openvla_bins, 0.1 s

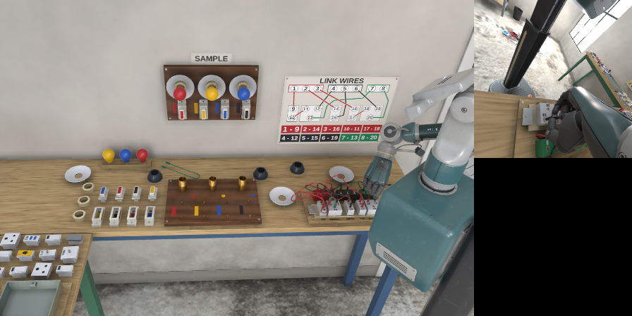R 486 131 1456, -6 80 60, -45 51 -73, 1, tips 18 36 106, 18 59 108, 6 44 74, -10 41 66, -21 39 59. Base. Camera 1916, 3 -78 -63

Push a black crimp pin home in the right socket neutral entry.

128 128 128 128 128 128 1 128 128 128 128 128 128 128 128 128 128 128 128 128 128 128 128 128 128
